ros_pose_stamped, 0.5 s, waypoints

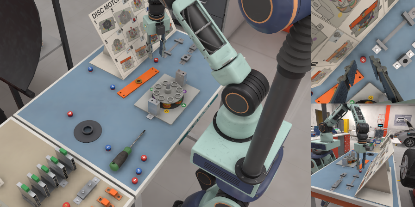R 511 -248 52, 0 0 -100, -52 -85 0, 40. Base. Camera -149 731 1039, 37 -55 -75, -82 -57 1
pose: {position: {x: 0.5115, y: -0.2477, z: 0.0523}, orientation: {x: 0.962, y: -0.271, z: -0.002, w: 0.001}}
gripper: {position: 0.0400}
base: {forward: 0.0000, left: 0.0000, turn_left: 0.000}

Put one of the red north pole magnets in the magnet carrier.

pose: {position: {x: 0.5109, y: -0.2466, z: 0.0386}, orientation: {x: 0.963, y: -0.271, z: 0.000, w: 0.001}}
gripper: {position: 0.0300}
base: {forward: -0.0001, left: -0.0002, turn_left: 0.000}
